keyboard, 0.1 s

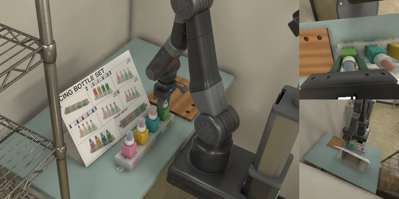R 127 1148 1280, 0 100 0, -53 0 -85, 44. Base. Camera 1242, 4 65 76, 100 -6 0

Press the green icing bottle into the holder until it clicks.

> r2 x10
